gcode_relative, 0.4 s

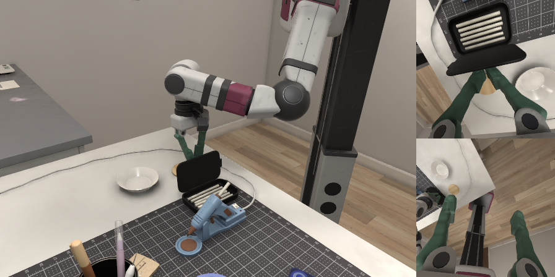R 526 49 454, 0 0 -100, 0 -100 0, 100. L 332 331 92, -12 7 -99, 71 70 -4, 2. Camera 235 1036 507, 8 -89 -45, -99 -10 3

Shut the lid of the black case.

T1 G91 G1 X0.0 Y0.1 Z0.0
T2 G91 G1 X-28.3 Y28.4 Z-3.1 A0.0 B-0.2 C0.0 S6.0
